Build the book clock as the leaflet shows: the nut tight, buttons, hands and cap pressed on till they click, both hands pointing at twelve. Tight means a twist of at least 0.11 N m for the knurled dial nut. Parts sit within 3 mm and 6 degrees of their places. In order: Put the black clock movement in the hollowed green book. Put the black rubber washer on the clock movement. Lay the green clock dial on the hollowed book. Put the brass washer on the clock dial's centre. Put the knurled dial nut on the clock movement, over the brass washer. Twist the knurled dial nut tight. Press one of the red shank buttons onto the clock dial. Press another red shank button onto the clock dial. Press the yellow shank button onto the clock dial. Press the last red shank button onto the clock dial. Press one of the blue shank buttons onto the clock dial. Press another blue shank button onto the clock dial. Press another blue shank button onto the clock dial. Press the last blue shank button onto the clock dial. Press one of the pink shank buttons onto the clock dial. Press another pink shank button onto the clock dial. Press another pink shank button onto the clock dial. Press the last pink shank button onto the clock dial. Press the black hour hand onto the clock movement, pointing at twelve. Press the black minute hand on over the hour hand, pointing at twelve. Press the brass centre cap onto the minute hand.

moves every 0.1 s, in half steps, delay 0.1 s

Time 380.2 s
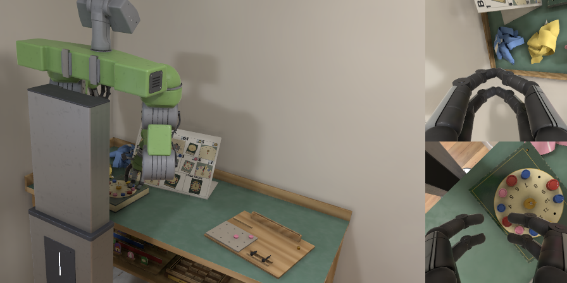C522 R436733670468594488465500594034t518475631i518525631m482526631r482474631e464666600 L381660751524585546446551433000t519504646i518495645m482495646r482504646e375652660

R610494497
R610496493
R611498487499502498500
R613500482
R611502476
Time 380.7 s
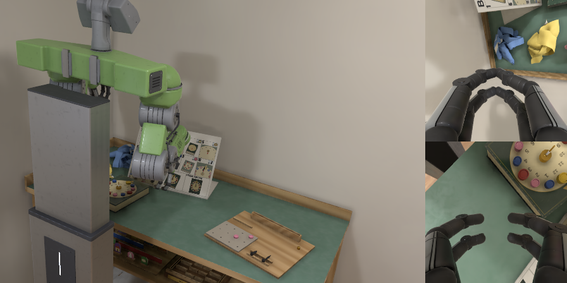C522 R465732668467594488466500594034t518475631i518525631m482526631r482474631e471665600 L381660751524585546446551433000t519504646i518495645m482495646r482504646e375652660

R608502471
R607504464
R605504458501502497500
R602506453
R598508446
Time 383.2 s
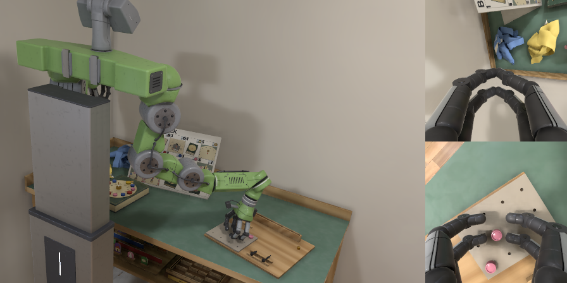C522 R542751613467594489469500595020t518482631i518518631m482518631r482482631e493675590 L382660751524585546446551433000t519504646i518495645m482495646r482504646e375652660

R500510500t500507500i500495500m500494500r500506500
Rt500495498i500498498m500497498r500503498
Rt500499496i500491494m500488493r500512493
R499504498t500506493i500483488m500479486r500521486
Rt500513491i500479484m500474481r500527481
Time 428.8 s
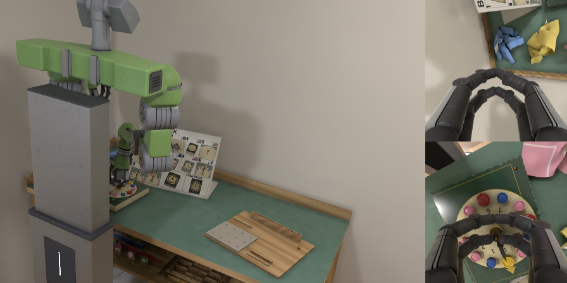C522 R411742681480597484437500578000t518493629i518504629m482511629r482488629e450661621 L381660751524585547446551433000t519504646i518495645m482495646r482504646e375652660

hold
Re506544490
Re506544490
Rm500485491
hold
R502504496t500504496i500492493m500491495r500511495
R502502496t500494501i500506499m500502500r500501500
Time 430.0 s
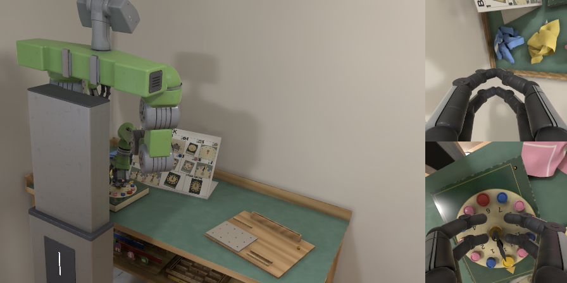C522 R411741681480597484437500578026t518479631i518521630m482521631r482478631e450660621 L381660751524585546446551433000t519504646i518495645m482495646r482504646e375652660

R521458488501496502500
R551462477499488503500
R581478464498482501500
R600490457497480499500
R605494454497478502500
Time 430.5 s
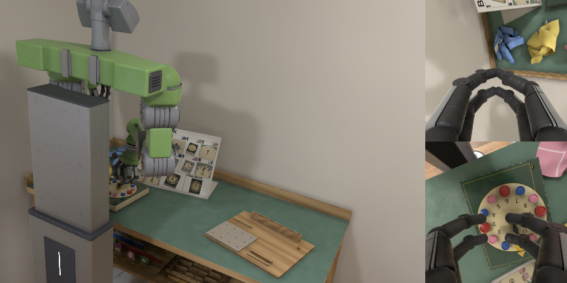C522 R426734675481596482429499571027t518479631i518521630m482521630r482479631e458658612 L381660751524585546446551433000t519504646i518495645m482495646r482504646e375652660

R605498454497478502500
R605498454496478500500
R605500454497476499500
R603500455497476499500
R605500454497478499500
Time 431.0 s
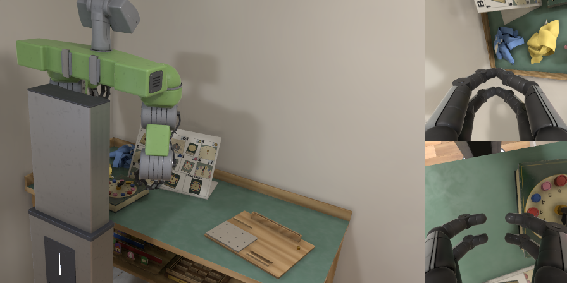C522 R454733663483596477417499555027t518479631i518521630m482521630r482479631e466659602 L381660751524585546446551433000t519504646i518495645m482495646r482504646e375652660

R605502454496478500500
R605502454496476500500
R606502456496476498500
R606502456496478498500
R606504456497478499500
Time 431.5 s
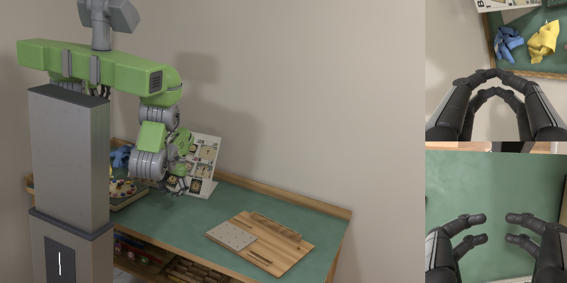C522 R481733652487595471407499538027t518479631i518521630m482521630r482479631e471662595 L381660751524585546446551433000t519504646i518495645m482495646r482504646e375652660

R605504454497478499500
R605504454496476498500
R606504456496476498500
R605504458497478499500
R605504458499478498500
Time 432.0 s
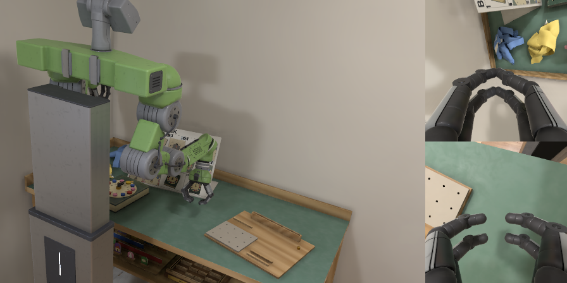C522 R509734641492594467402499519027t518479631i518521630m482521630r482479631e476666594 L381660751524585546446551433000t519504646i518495645m482495646r482504646e375652660

R604504457498476497500
R606504456496476498500
R606504456496478498500
R604506457498478497500
R605506458498476497500
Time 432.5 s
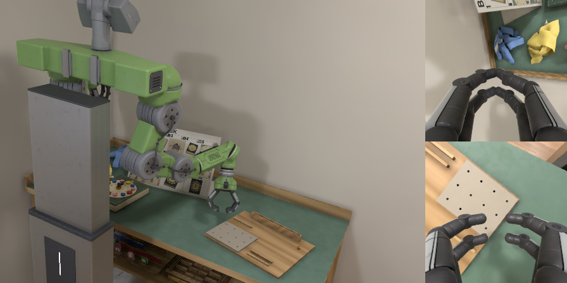C522 R537736630499594465400499499027t518479631i518521630m482521630r482479631e484671596 L381660751524585546446551433000t519504646i518495645m482495646r482504646e375652660

R605506458498476497500
R605506458498478497500
R604508457498478497500
R604508457498476497500
R604510459498476497500
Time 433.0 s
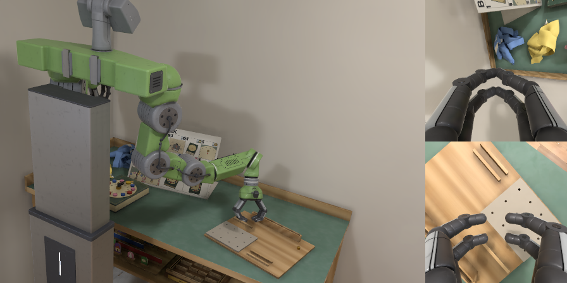C522 R564738619507593464402499479027t518479631i518521630m482521630r482479631e496675599 L382660751524585546446551433000t519504646i518495645m482495646r482504646e375652660

R604510459498476497500
R605512458498478497500
R605512458498478497500
R604514459498476497500
R602518460500476496500
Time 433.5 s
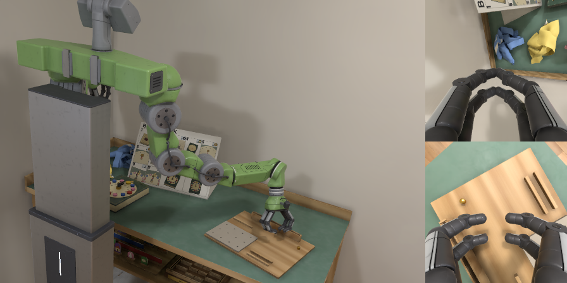C522 R592742608514592463408498460027t518479631i518521630m482521630r482479631e514672600 L382660751524585547446551433000t519504646i518495645m482495646r482504646e375652660

R594522463500478496500
R583524467500480496500
R562526475500486496500
R540526485500490496500
R519516493
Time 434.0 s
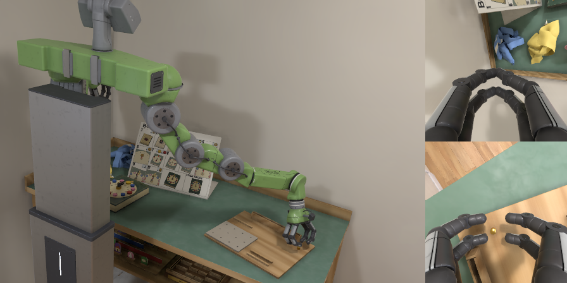C522 R611749601520592465415499447027t518479631i518521630m482521630r482479631e530664600 L382660751524585547446551433000t519504646i518495645m482495646r482504646e375652660

hold
hold
hold
hold
hold
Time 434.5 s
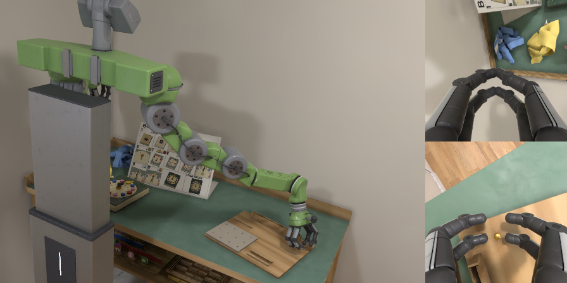C522 R612749601521591465416500446027t518479631i518521630m482521630r482479631e531664600 L382660751524585547446551433000t519504646i518495645m482495646r482504646e375652660

R496500500
hold
hold
hold
R496508500t500506500i500495500m500495500r500505500
R496518500
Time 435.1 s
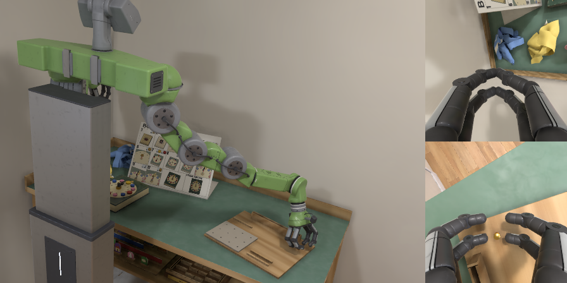C522 R612750601521591465416500446027t518479631i518521630m482521630r482479631e530664600 L382660751524585547446551433000t519504646i518495645m482495646r482504646e375652660

R496518500i500495500m500495500r500505500
R497508499t500503500i500495500m500495500r500505500
R497502499i500495500m500495500r500505500
Rt500503500i500495500m500495500r500505500
Rt500503499i500495500m500495500r500505500
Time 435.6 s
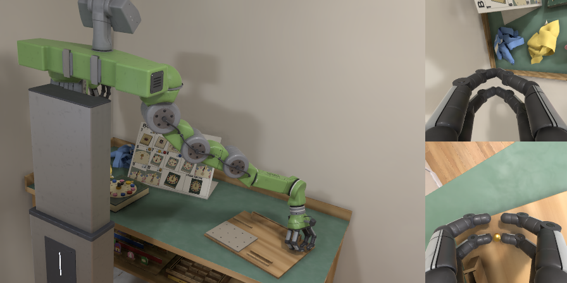C522 R612753601521591466416500447011t518486631i518513630m482513630r482487630e532663601 L382660751524585547446551433000t519504646i518495645m482495646r482504646e375652660

R496500498t500504499i500495500m500501500r500499500
Rt500504500i500495500m500501500r500499500
Rt500504500i500495500
Rt500504500i500496500
R497498499t500504500
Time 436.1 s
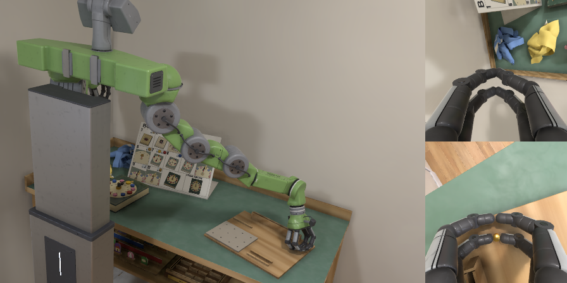C522 R612753601521591466416500446000t518492631i518506631m482513630r482487630e532663600 L382660751524585547446551433000t519504646i518495645m482495646r482504646e375652660

R497492499t500499500i500499499m500499500r500501500
R497484499t500502498i500494497m500495498r500505498
R497480499t500506495i500488492m500489494r500511494
R496480498t500510492i500483487m500483489r500517489
Rt500511492m500483489r500517489
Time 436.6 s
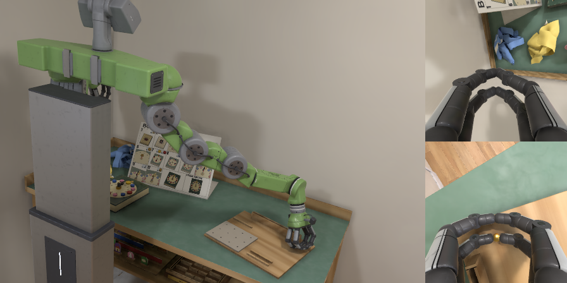C522 R612751601521591466416500446000t518493630i518504630m482512630r482488630e530664600 L382660751524585547446551433000t519504646i518495645m482495646r482504646e375652660

Rt500510493
Rm500484490r500516490
hold
R496494500
R488478507500498500500
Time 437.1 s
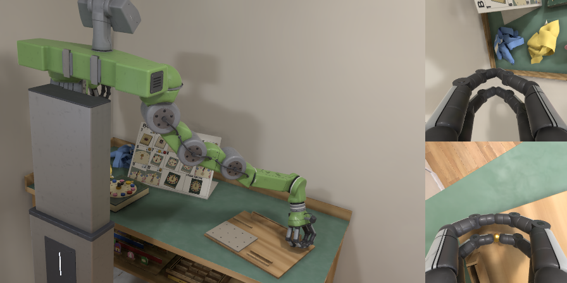C522 R612750601521591465416500446000t518493629i518504629m482511629r482489630e529665600 L382660751524585547446551433000t519504646i518495645m482495646r482504646e375652660

R474460518500496500500
R451450531500492500500
R427450546500488500500
R407454560500484500500
R395458567498482501500
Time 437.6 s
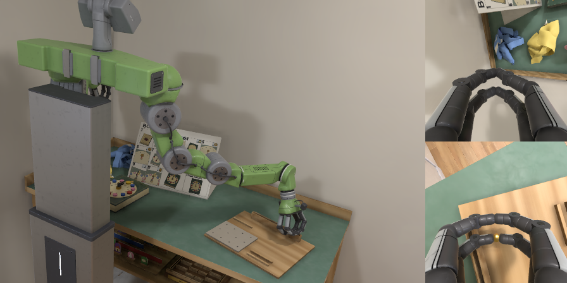C522 R597738612525591468421501439000t518493629i518504629m482511629r482489630e512673599 L382660751524585547446551433000t519504646i518495645m482495646r482504646e375652660

R390464570498480501500
R388470569499480503500
R385474568499480503500
R384476567499482503500
R383480565499482503500
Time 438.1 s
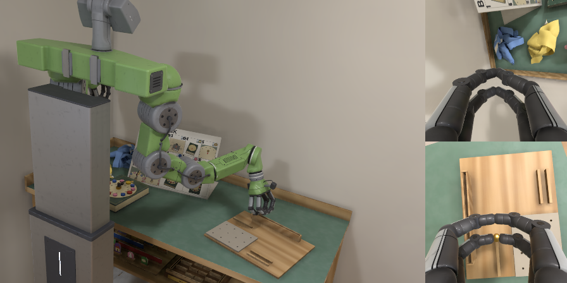C522 R568730630531591473433501425000t518493629i518504629m482511629r482489630e489677598 L382660751524585546446551433000t519504646i518495645m482495646r482504646e375652660

R382482563499480503500
R379484563499480503500
R380484560499480503500
R379488558499480503500
R378488556499480503500
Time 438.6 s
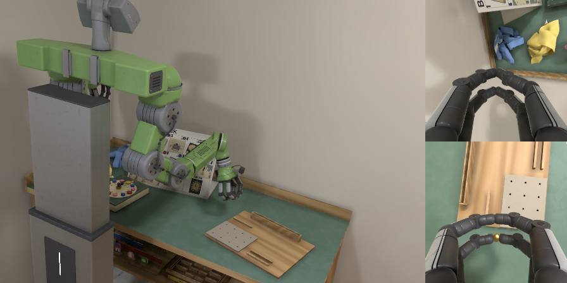C522 R540725645535591478447500415000t518493629i518504629m482511629r482489630e477676595 L381660751524585546446551433000t519504646i518495645m482495646r482504646e375652660

R376490553499480503500
R375490551499480503500
R374494550499480503500
R374494550499480503500
R373496548501480502500
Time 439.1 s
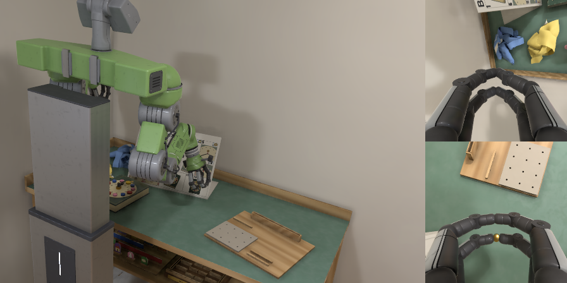C522 R504723661539591485465500406000t518493629i518504629m482511629r482489630e469673594 L381660751524585546446551433000t519504646i518495645m482495646r482504646e375652660

R370498544501480502500m500484490
R370498540499480503500
R368498541500480504500
R367502539500480504500
R367504535501480502500
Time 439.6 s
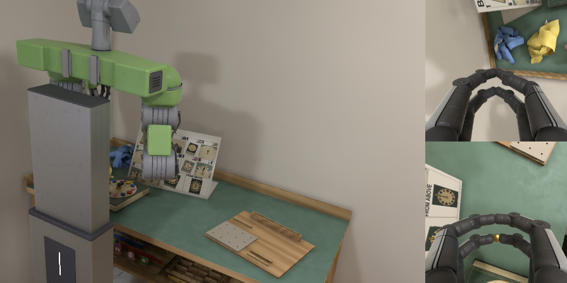C522 R473722672541591492481500402000t518493629i518504629m482511629r482489630e463670600 L381660751524585546446551433000t519504646i518495645m482495646r482504646e375652660

R368508532501480502500
R368510532501480502500
R369514529499480503500
R373520524499480503500
R387526521502482503500
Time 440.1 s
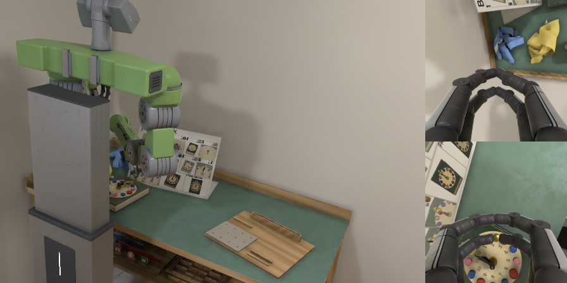C522 R435726682542591499501498400000t518493629i518504629m482511629r482489630e447666615 L381660751524585547446551433000t519504646i518495645m482495646r482504646e375652660

R407532516502486503500
R436536510502490503500
R461534505502494503500
R482522501
R495508499501498502500
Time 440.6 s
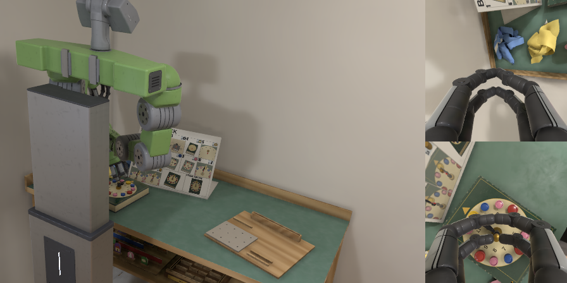C522 R420734685541591503509499400000t518493629i518504629m482511629r482489630e438666620 L381660751524585546446551433000t519504646i518495645m482495646r482504646e375652660

hold
hold
hold
hold
R502500496
hold
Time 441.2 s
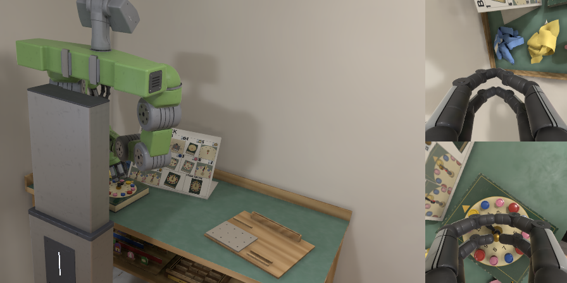C522 R420734685541591503510499400000t518493629i518504629m482511629r482489630e438666620 L381660751524585546446551433000t519504646i518495645m482495646r482504646e375652660

hold
Re501508497
hold
hold
R501504497
